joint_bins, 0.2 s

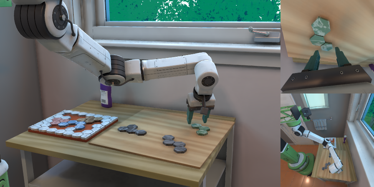R joints 10 55 73 78 -25 -100 -96, 756 -387 41, 43 16 -89, -34 94 0, 52. Torso joints 374. Base. Camera -498 -452 496, 94 22 -27, 22 -98 -2

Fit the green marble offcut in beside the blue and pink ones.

128 126 128 126 130 131 128 141 128 128 128 128
